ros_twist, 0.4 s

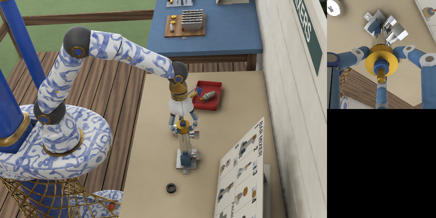R 515 118 202, 1 0 -100, 41 -91 1, 43, tips 0 -29 146, 25 15 146, -25 16 146. Base. Camera 800 -828 1227, -26 68 -68, 96 25 -11

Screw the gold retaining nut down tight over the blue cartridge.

twist: {linear: {x: 0.000, y: 0.000, z: -0.002}, angular: {x: 0.05, y: 0.00, z: -2.10}}
gripper: {position: 0.028}
thumb: {thumb_x: 0.000, thumb_y: 0.000, thumb_z: 0.000}
index: {index_x: 0.000, index_y: 0.000, index_z: 0.000}
middle: {middle_x: -0.004, middle_y: -0.002, middle_z: 0.003}
cmd_vel: {linear: {x: 0.000, y: 0.000}, angular: {z: 0.000}}
